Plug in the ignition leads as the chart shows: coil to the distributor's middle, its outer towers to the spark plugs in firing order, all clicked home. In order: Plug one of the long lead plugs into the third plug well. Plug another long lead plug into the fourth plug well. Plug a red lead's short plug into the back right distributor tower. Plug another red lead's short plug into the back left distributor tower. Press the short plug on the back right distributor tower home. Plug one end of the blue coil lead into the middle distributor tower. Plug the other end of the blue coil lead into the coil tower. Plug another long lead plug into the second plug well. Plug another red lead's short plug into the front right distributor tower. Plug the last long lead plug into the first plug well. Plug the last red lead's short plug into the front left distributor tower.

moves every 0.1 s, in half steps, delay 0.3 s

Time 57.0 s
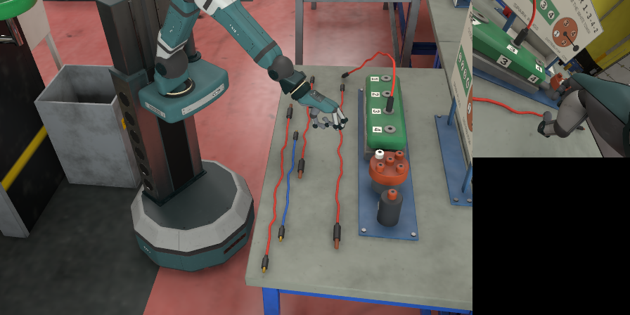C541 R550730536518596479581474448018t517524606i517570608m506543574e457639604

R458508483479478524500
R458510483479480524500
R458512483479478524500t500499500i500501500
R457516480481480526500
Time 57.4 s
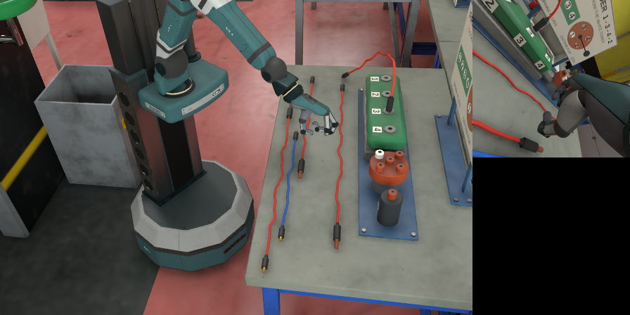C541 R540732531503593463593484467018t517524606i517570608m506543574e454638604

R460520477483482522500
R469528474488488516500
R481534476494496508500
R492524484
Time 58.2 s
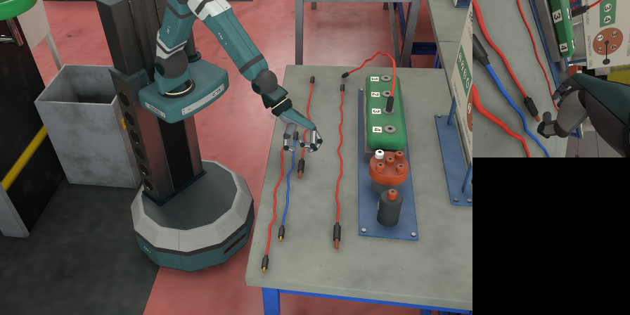C541 R529740524492585448599500484019t517523606i517571608m506543574e453639601

R502516497t500503500i500497499m500500499
R504532495t500502500i500497500m499500500
R504542495501502498500t500504499i501496499m500500499
R502544494t500501500i500499500m500500501
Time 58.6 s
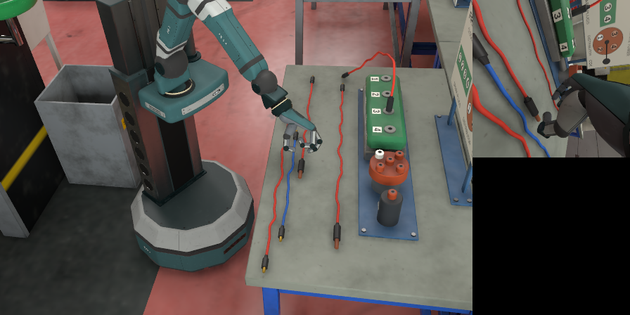C541 R529740524492585448599500484019t517523606i517571608m506543574e454639601

R502538491t500502499i501498499m500500499
R500530490500502500500t500499501i500501501m500500501
R498524489
R498518489t500499501
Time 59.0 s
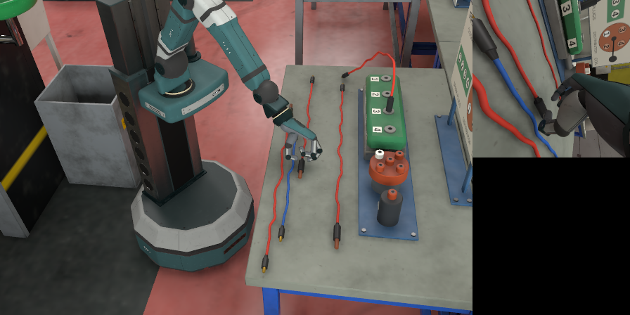C541 R529749522492585449599500483014t517526606i517567607m506543574e457642597

R500510493
R498504499
hold
Rt500505500i500495500
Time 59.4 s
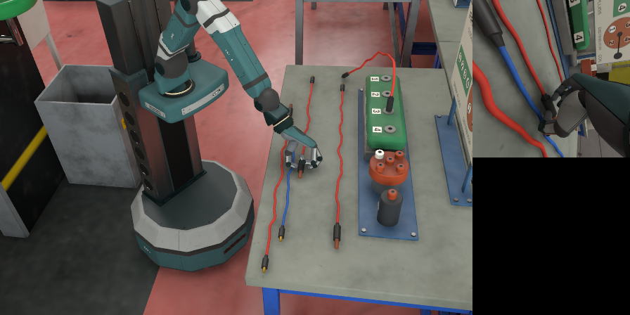C541 R529753520491585449598500482015t517526606i518568608m506543575e460645594

hold
Ri500495500
Ri501495500
Rt501502500i501495500
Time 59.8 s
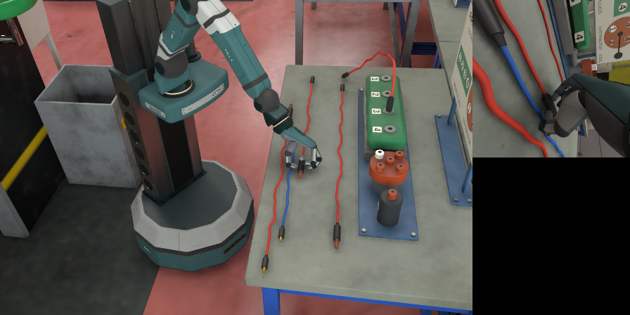C541 R529753520491585449598500482012t517528606i518566608m506543575e460645594

Rt501498500i501494500
Rt501503498i500495497m500500499
Rt502513494i502487492m500500497
R500502500t503522489i504482487
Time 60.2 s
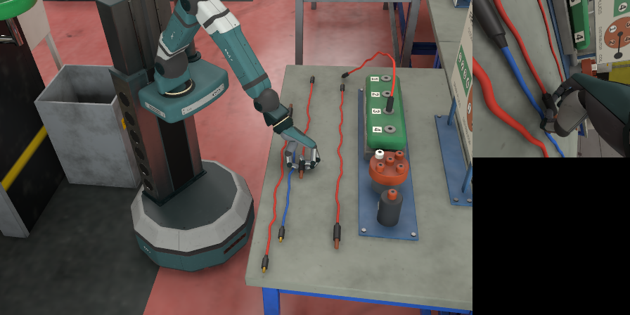C541 R529753520491585449598500482007t517529607i518560609m506543575e460645594

Rt504523488i505479486m500500497
Rm500500497
Rt503523487m500500497
Ri505478485m500500497
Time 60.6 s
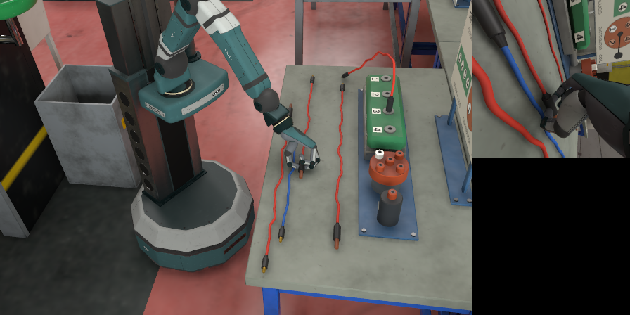C541 R529753520491585449598500482005t517531607i518560608m506543572e460645593

Rt503523486m500500497
hold
R500490503m500500497
R501468508
R496440509502504494500t503522487i505479486m500500497
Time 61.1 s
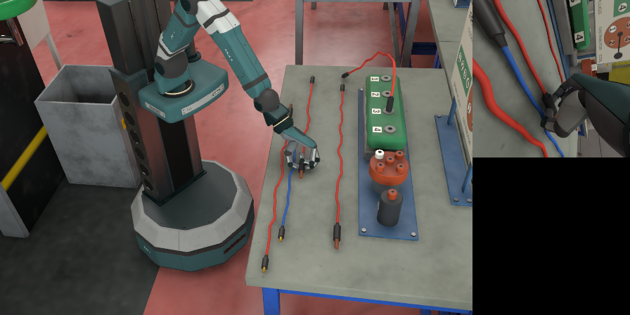C541 R529753520491585449598500482005t517531607i518560609m506544568e460645594

R484420508506512489500t502518490i504482489m500500497
R475418504509520484500t501513493i503486492
R468424499512526481500t501511494i502488493m500501498
R465430494513528480500m500502499
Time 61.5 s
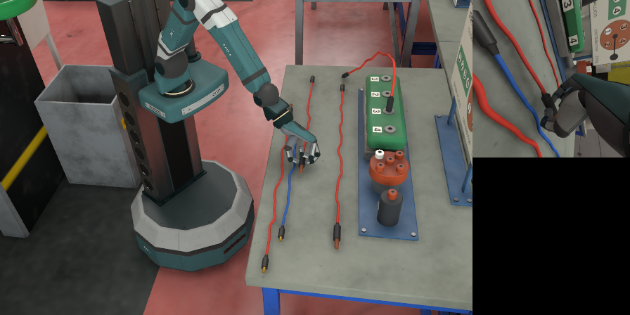C541 R529747522492586449598498481005t518532607i518560609m506544565e457642597

R463430492514530478500
R462430494514530478500
R460430493512528477500t501512494i503487493m500500501
R462432491511528478500t501513493
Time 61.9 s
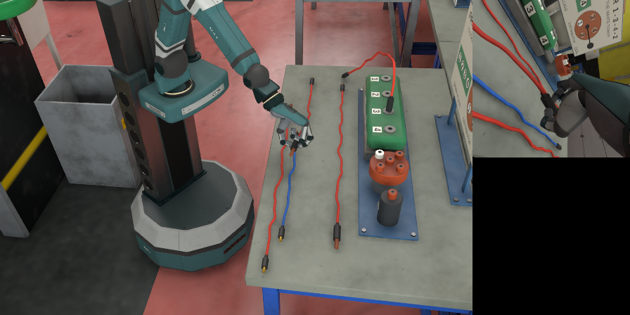C541 R523731522495590457593488465005t518532607i518560609m506545562e447636605

R462432491512528477500i503486492
R460432493512528477500
R459432494512528477500t502513493i500485491
R462434494512528477500
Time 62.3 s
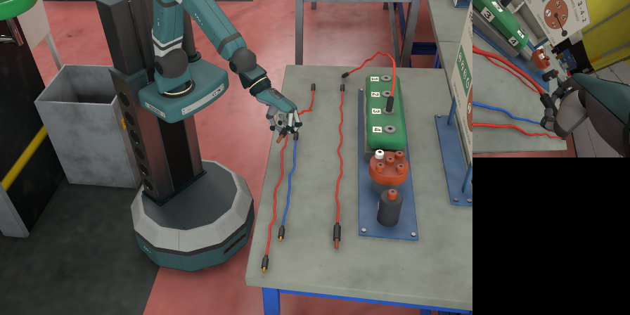C541 R515715521504594467578477442005t517532607i520560609m506545562e437632614

R465436494512528477500t503514493i499484490
R466438495512528477500t504514493i500484490
R468442496515528476500
R471444496517526478500t504515492i501483489
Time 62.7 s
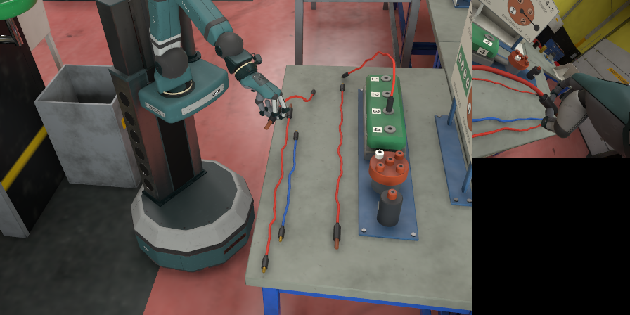C541 R508702521513595473562471427005t516533606i521560609m506545563e431631620

R474446498517526478500t503516491
R477450498518526479500
R480454500518526479500t502517491i502482489
R484458501520526480500i502482488
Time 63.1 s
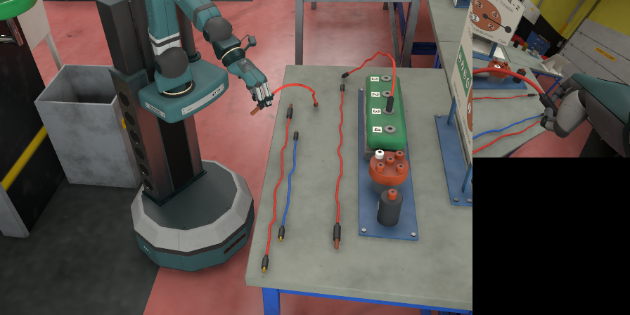C541 R502690520525595479541470414005t518532607i519560609m506545563e427630626

R486460502522526481500t503518490
R490464503523524482500i503481487
R495468504525524484500
R499472504526524485500t503519489i504480487
